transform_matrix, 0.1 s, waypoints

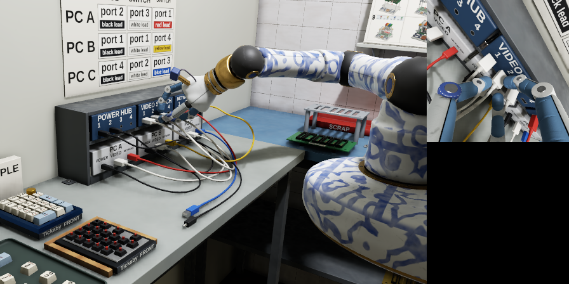R 612 40 130, 79 13 -59, 35 -90 27, 20, tips 0 -18 146, 15 9 147, -16 9 146. Base. Camera -35 862 383, 50 -82 -29, -84 -54 6
matrix: 0.497 0.349 0.794 0.612 0.425 -0.896 0.128 0.040 0.756 0.274 -0.594 0.130; gripper: 0.020; thumb: 0.000 -0.018 0.146; index: 0.015 0.009 0.147; middle: -0.016 0.009 0.146
base: 0.000 0.000 0.000

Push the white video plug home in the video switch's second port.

matrix: 0.497 0.350 0.794 0.612 0.432 -0.894 0.124 0.040 0.753 0.281 -0.595 0.140; gripper: 0.021; thumb: 0.000 -0.018 0.147; index: 0.016 0.009 0.147; middle: -0.016 0.009 0.147
